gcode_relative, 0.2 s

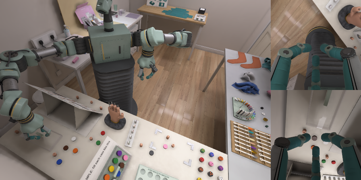R 514 -487 150, 2 1 -100, -54 84 -1, 28, tips 0 -22 146, 19 11 146, -19 11 146. L 425 108 322, 0 0 -100, 55 -83 0, 23, tips 0 20 146, 17 -10 146, -17 -10 146. Base. Camera 956 -174 844, -62 27 -73, 35 94 6

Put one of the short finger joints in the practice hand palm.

T1 G91 G1 X-22.5 Y-40.5 Z-13.0 A0.0 B0.3 C-10.6 S28.1
T2 G91 G1 X0.0 Y0.0 Z0.0 A0.0 B0.0 C0.0 S22.6
